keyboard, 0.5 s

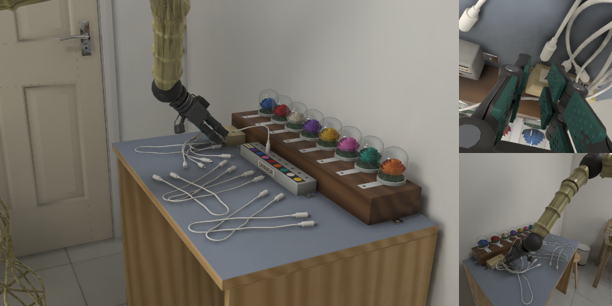R -30 540 1600, 62 71 35, -48 -1 88, 22. Base. Camera 591, 1 35 94, 100 -1 0

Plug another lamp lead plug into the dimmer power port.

> f22 s1
